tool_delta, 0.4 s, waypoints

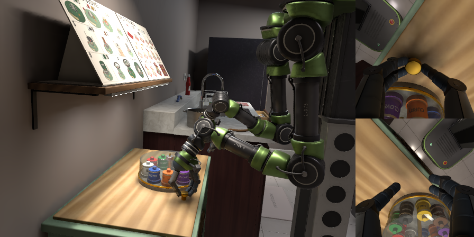R 149 358 1257, 1 100 0, 67 0 -74, 53, tips 0 -36 146, 12 34 146, -12 34 147. L 45 435 928, 0 100 0, -91 0 -42, 21, tips 0 19 144, 12 -19 146, -12 -20 146. Base. Camera 477, 1 18 98, 100 -5 0

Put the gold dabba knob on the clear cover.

R500500500500500500499t500500500i500500500m500500499 L497499483500500500485t500479490i500517494m500519493 B500500500
